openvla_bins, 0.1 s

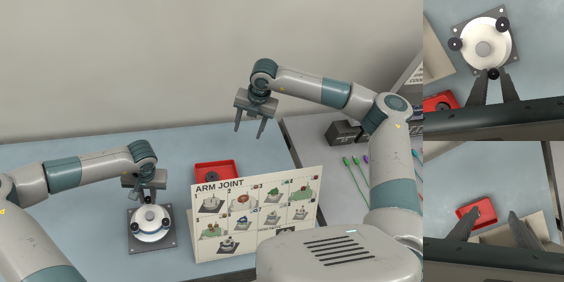R 125 -35 1097, -9 59 80, 94 32 -13, 68. L -209 192 1042, -9 59 80, -100 -6 -6, 25. Base. Camera 1079, 9 -59 -80

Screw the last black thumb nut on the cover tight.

128 128 128 128 128 128 136 128 128 128 127 135 137 0 128 128 128
